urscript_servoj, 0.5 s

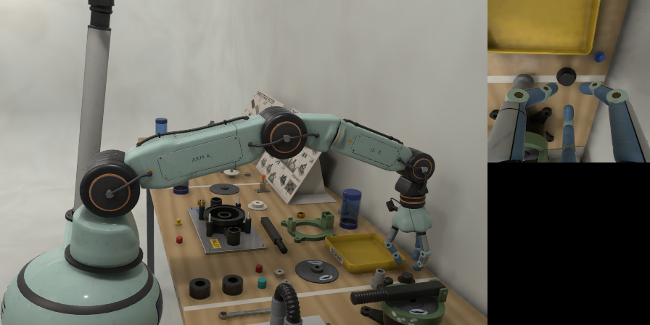R joints 4 60 42 -3 64 25, 702 -69 66, 11 -6 -99, 88 -46 13, 39, tips 0 -28 146, 24 14 146, -24 14 146. Torso joints 289. Base. Camera -30 -977 641, 28 91 -30, 96 -28 5
servoj([0.0779, 1.0512, 0.7398, -0.0482, 1.1154, 0.4290])
rq_move(185)
set_thumb([0.000, -0.028, 0.146])
set_index([0.024, 0.014, 0.146])
set_middle([-0.024, 0.014, 0.146])
set_torso([0.289])
set_base([0.000, 0.000, 0.0000])

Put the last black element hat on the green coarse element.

servoj([0.0687, 1.1136, 0.7350, -0.0523, 1.0591, 0.4421])
set_index([0.024, 0.013, 0.147])
set_middle([-0.024, 0.013, 0.146])
